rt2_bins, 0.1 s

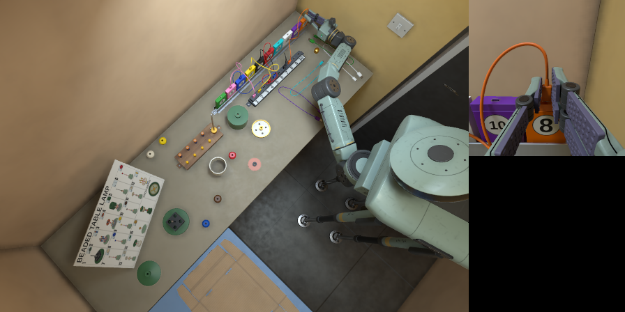R 728 -654 131, 97 -26 -2, -26 -97 0, 12. Base. Camera 563 445 1440, 10 -21 -97, -87 -49 1

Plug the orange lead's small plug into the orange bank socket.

0 128 128 128 127 128 128 204 128 128 128
